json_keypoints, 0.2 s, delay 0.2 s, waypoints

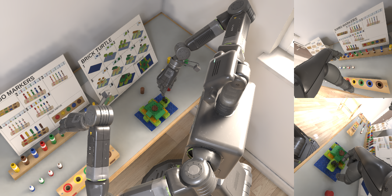R 233 -297 112, 2 0 -100, 34 94 1, 27, tips 15 18 125, 15 76 125, 6 43 74, -10 40 66, -22 39 59. L 470 135 336, 0 0 -100, -100 0 0, 96, tips 15 12 123, 21 -106 124, 4 -106 125, -13 -107 122, -28 -104 102. Base. Camera 92 596 1455, 14 -51 -85, -95 -32 4
{"right": {"points": [231.4, -296.8, 232.4, 225.3, -318.6, 112.2, 241.3, -274.5, 112.5], "thumb": [14.8, 17.8, 124.5], "index": [15.1, 76.4, 125.4], "middle": [6.1, 43.2, 74.0], "ring": [-9.7, 39.9, 65.9], "little": [-21.5, 39.4, 59.2]}, "left": {"points": [470.3, 134.6, 456.0, 412.0, 134.7, 336.1, 528.0, 134.7, 335.9], "thumb": [15.1, 12.0, 123.1], "index": [21.1, -105.7, 124.2], "middle": [4.0, -106.2, 125.3], "ring": [-12.5, -106.9, 121.5], "little": [-28.1, -104.4, 102.2]}, "base": [0.0, 0.0, 0.000]}

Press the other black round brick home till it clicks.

{"right": {"points": [230.7, -297.5, 291.5, 222.4, -325.1, 171.2, 242.6, -269.0, 171.8], "thumb": [14.8, 8.9, 124.5], "index": [15.1, 84.3, 125.4], "middle": [6.0, 43.1, 74.0], "ring": [-9.7, 39.9, 66.0], "little": [-21.0, 39.5, 58.5]}, "left": {"points": [469.5, 135.0, 456.2, 411.3, 134.9, 336.3, 527.3, 135.0, 336.1]}, "base": [-0.1, 0.0, 0.000]}
